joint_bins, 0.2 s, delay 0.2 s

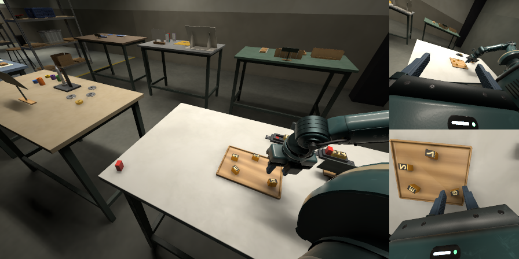R joints 23 109 -50 135 -111 55 76, 296 -424 70, 21 -13 -97, -54 -84 -1, 40. L joints -2 59 19 130 -51 52 -32, 368 190 319, 34 -94 -7, -91 -35 21, 110. Torso joints 413. Base. Head -25 38. Camera 107 -37 503, 71 -34 -62, -43 -90 0

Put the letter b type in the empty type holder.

128 128 128 128 127 128 129 92 128 128 128 128 128 128 128 255 128 128 128 128 128 128
